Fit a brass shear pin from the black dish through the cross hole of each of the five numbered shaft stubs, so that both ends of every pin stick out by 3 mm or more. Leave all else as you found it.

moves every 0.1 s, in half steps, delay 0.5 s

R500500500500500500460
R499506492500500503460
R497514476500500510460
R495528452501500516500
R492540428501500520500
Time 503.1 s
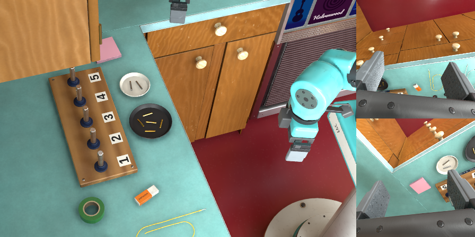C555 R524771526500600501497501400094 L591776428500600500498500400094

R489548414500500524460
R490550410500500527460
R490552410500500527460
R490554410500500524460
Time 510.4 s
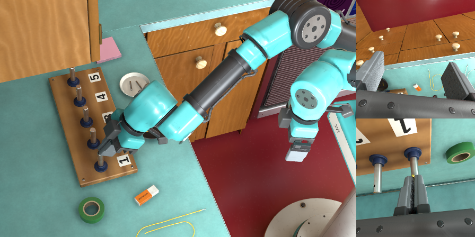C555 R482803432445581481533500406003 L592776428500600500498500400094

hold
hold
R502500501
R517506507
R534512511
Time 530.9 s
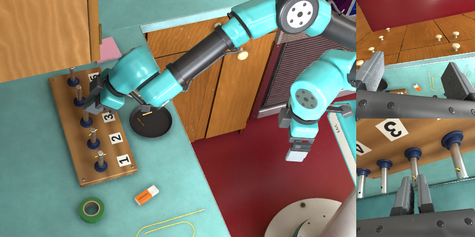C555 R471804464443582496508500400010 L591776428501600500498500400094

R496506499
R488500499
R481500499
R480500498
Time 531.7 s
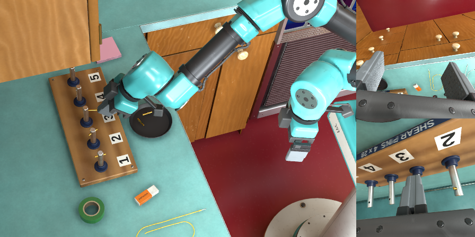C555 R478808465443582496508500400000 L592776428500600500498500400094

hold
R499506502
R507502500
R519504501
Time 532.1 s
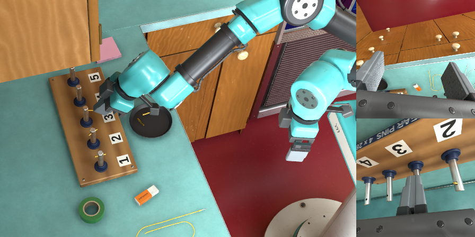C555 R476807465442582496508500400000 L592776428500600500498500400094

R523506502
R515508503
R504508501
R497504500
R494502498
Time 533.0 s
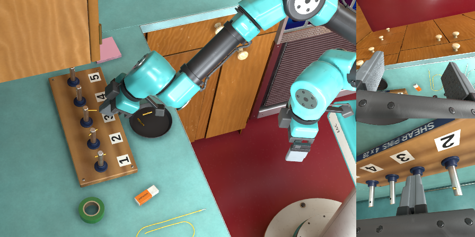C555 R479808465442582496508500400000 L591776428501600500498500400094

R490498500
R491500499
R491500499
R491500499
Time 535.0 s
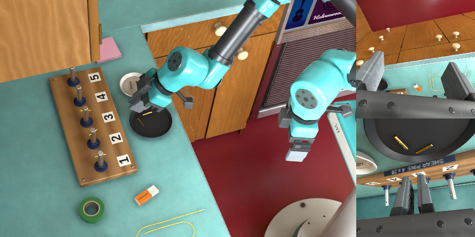C555 R500811473438578490517501401010 L592776428501600500498500400094

hold
R497516500
R494530501500498500500
R494534501
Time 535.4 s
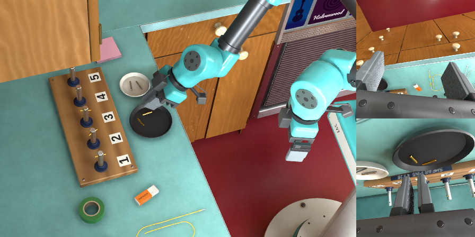C555 R507812476437576486522500402010 L592776428501600500498500400094

R494530501
R496520499
R500510500
hold
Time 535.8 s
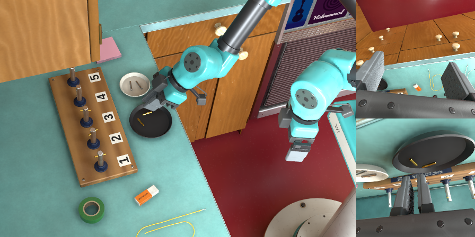C555 R507815476437577486523500403010 L591776428500600500498500400094

R500502500500500500490
hold
R500500500501500496500
R498502499503500492500
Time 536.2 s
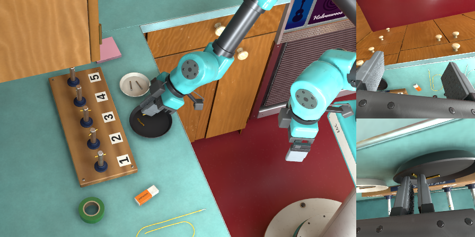C555 R506820476437577485523500403010 L592776428500600500498500400094

R498502499501500491500
R500502500502500494500
hold
hold
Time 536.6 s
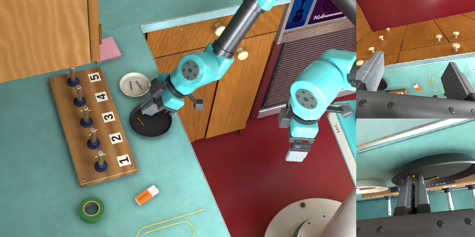C555 R506820476438577485523500403003 L591776428500600500498500400094

R496484502
R489468502
R474460506500496500500
R459462510500492500500
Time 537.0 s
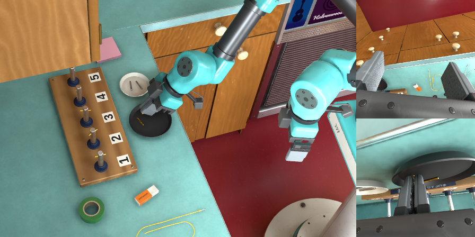C555 R506821476442580486523500403003 L592776428500600500498500400094

R452462513500492500500
R452468513500492500500
R452476513500492500500
R452482513502492501500
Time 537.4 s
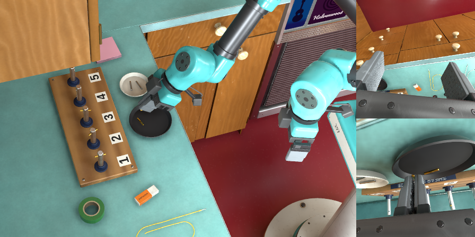C555 R504816476442580486524500403003 L591776428500600500498500400094

R452482513502490501500
R446478514500490500500
R444478514500490500500
R441478515502488501500
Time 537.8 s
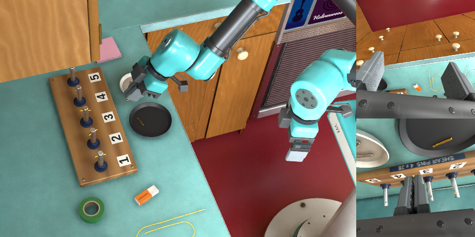C555 R494809479443580481530500405003 L592776428500600500498500400094

R440478512502486501500
R437478509500484500500
R449484503500484500500
R466494496500488500500
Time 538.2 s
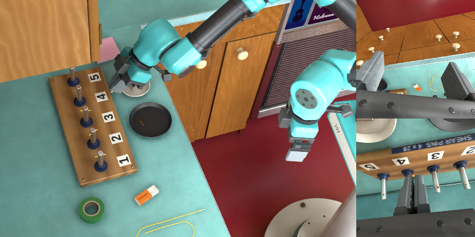C555 R482805482444580477537500407003 L591776428500600500498500400094

R482496495
hold
hold
R500502500
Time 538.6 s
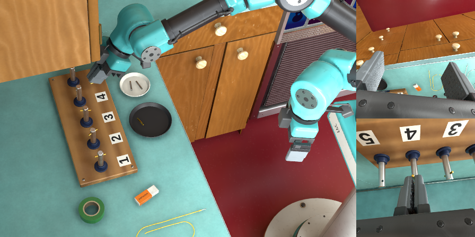C555 R469800485447580472547500412003 L591776428500600500498500400094

hold
R500504500
R501508498
R500512497
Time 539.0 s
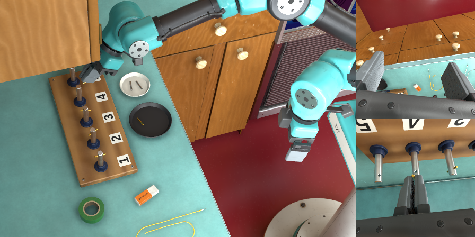C555 R466799484448580470550500414003 L591776428500600500498500400094

R498512499500502500500
R498510499
R498510499
R498510499
R498506499
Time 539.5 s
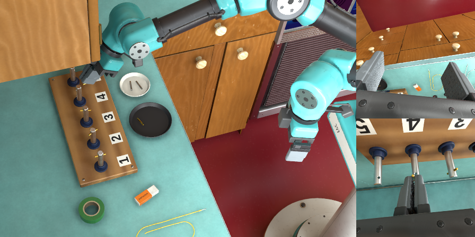C555 R466800483448580470550500414003 L592776428500600500498500400094

R497502498
R497502498
R497500498
R496500499
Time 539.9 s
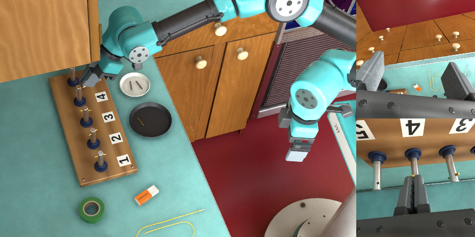C555 R466803483448580470550500413003 L591776428500600500498500400094

R497500498
R497502498
R495500497
R493500495
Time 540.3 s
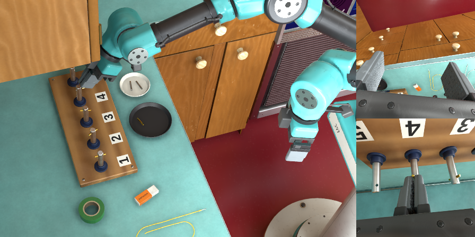C555 R465804483448580470550500413003 L592776428500600500498500400094

R495500497
hold
hold
R500500500500502500510
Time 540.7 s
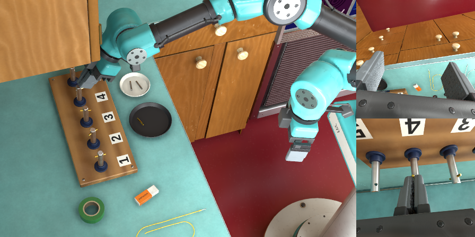C555 R464804482448580470550500413003 L591776428500600500498500400094

R500500500500502500507
R498500499500500500500
hold
R505502503
R521506512
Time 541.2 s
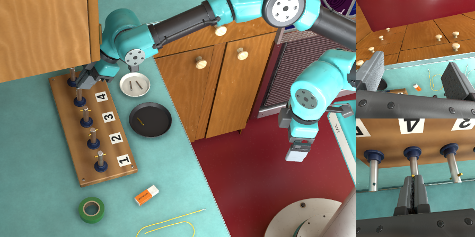C555 R464804482448580470550500413003 L592776428500600500498500400094

R532512520
R538520522
R533524519500500500490
R517518510
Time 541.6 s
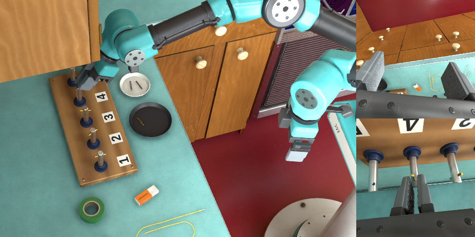C555 R463804482448580471549500413010 L591776428500600500498500400094

R504512501
R493506495
R487502494
R486500492
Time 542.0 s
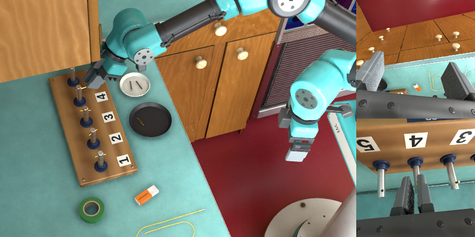C555 R469806485447580471549500413010 L591776428501600500498500400094

R486498492
R489500492
R490500493
hold
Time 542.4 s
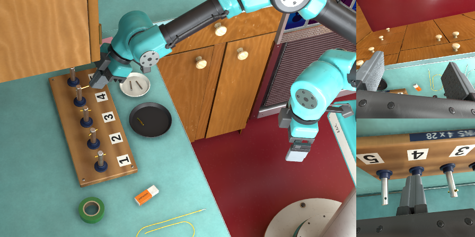C555 R471809486447580471549500413000 L592776428500600500498500400094

hold
R511500505500502500500
R523500509500506500510
R529500508500516500500
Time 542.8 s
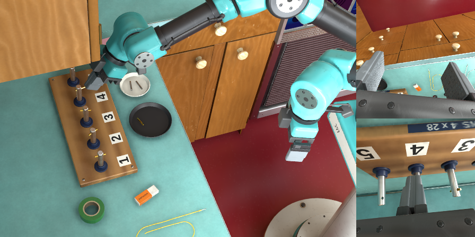C555 R468809485447580471549500413000 L591776428500600500498500400094

R530502502500526500500
R528502495500528500500
R523502492500526500500
R521504491500526500500
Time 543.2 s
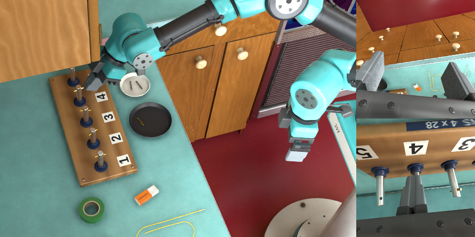C555 R469809485447580471549500413000 L591776428501600500498500400094

R521502488499528502500
R522504486499528502500
R523504485499530502500
R526502484499534502500
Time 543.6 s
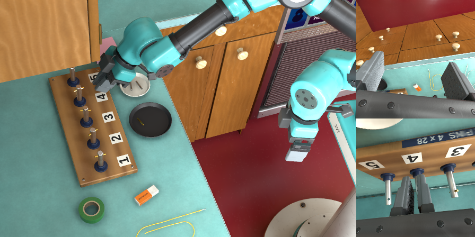C555 R475809485443580480534500406010 L592776428501600500498500400094

R529502484500536500500
R530504482500538500500
R529506479500538500500
R530504482500536500500
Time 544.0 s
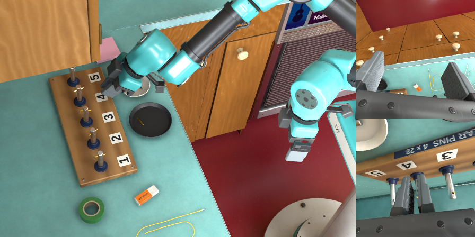C555 R480810482440580492514500401010 L592776428501600500498500400094

R530504482500536500500
R530504482502538501500
R531504480502538501500
R533504481500536500500
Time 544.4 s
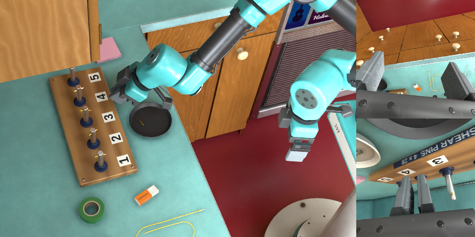C555 R486810479439579508487500401010 L592776428501600500498500400094

R533504481500536500500
R531504480502538501500
R530504482502534501500
R526504484501524498500
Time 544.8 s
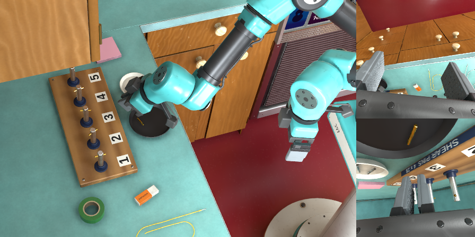C555 R493811475444579525460500408010 L591776428501600500498500400094

R518502488501514498500
R509500494500506500500
hold
hold
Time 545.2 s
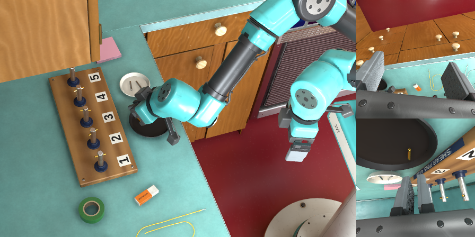C555 R500812471452578540436500423010 L591776428501600500498500400094

hold
R495514504
R490528508
R489534509
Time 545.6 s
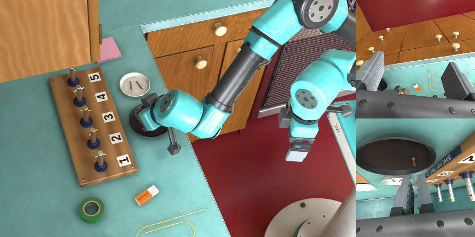C555 R504813468458578546427500432010 L591776428501600500498500400094

R491530506
R496520502
R500510500
hold
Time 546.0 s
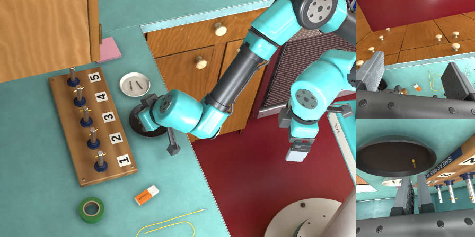C555 R503815469458578546427500432010 L591776428500600500498500400094

R500502500498500499490
hold
R500500500497502498500
R500502500495500494500
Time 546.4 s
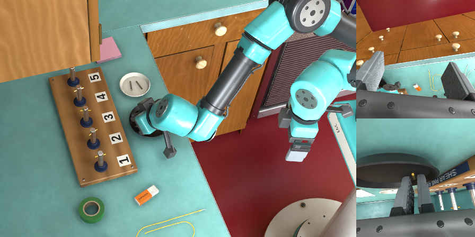C555 R502820470457578546427500432010 L592776428500600500498500400094

R497502500493500493500
hold
R500500500498500499500
hold
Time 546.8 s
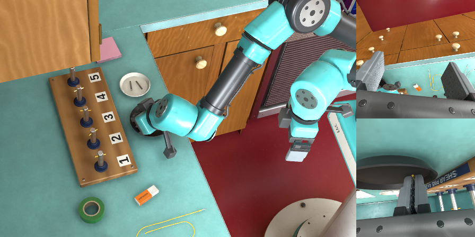C555 R502820470458579545427500432003 L592776428500600500498500400094

hold
R498486503
R490470508500498500500
R471454521500490500500
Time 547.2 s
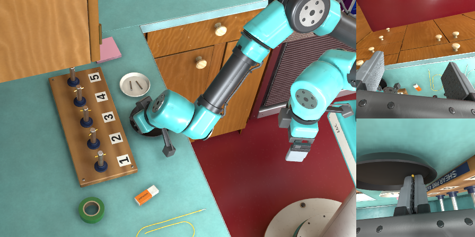C555 R501821470461582542426500432003 L591776428500600500498500400094

R450450536500480500500
R435456547500472500500
R425466550500468500500
R423470553499468502500
R423470553499466502500
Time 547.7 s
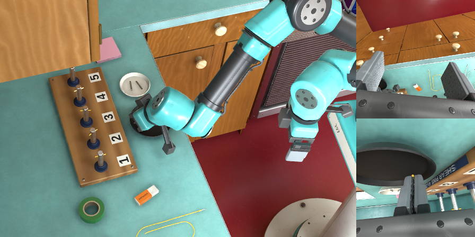C555 R500817470461582542427500432003 L592776428500600500498500400094

R422470555500466503500
R424472552500466503500
R434478542500466500500
R444482531500468500500
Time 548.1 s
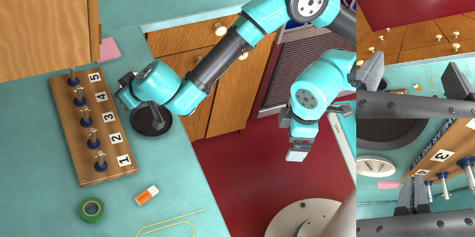C555 R487808480454582534441501419003 L592776428500600500498500400094

R460490518500476500500
R474496506500484503500
R487500501500492503500
hold
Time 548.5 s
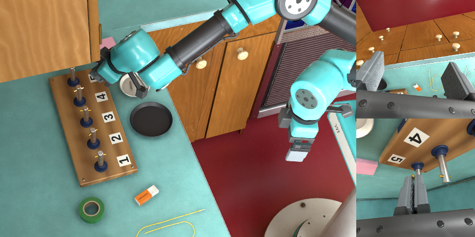C555 R470802492447582521464500407003 L592776428500600500498500400094

hold
hold
hold
R500504500
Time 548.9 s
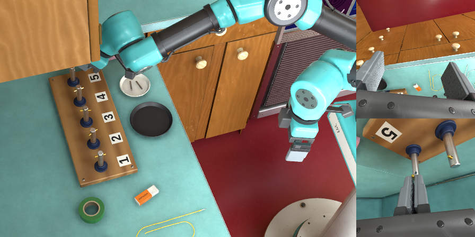C555 R461799496443582510482500402003 L592776428500600500498500400094

R497510500501500498500
R497512500
R499510502
R499510502498500499500
R500512500
